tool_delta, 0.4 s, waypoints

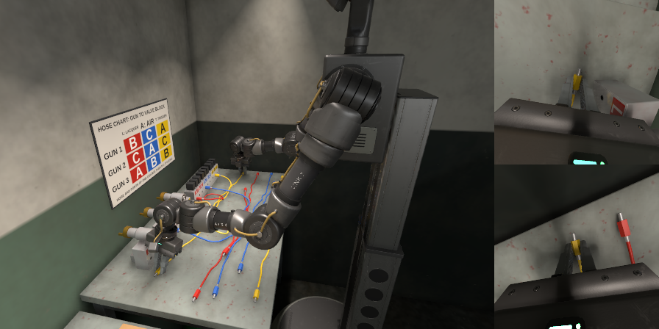R -34 647 1393, 11 95 28, 93 0 -37, 15. L -298 645 649, -24 96 -13, -91 -17 38, 14. Base. Camera 1512, -1 39 92, 100 2 0

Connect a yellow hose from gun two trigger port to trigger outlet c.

R501493462514500456486 L483496446496496537486 B500500500
